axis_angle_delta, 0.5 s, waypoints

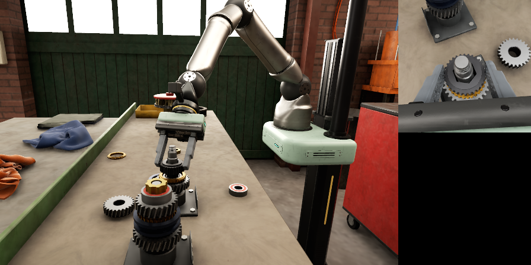R 526 477 105, 22 68 -69, 95 -31 0, 54. Base. Camera 519 1034 328, -9 -96 -27, -100 9 2

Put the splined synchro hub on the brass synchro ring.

position: 0.0 0.0 -1.2; rotation: 0.20 -0.98 0.08 0.1; gripper: 7.1
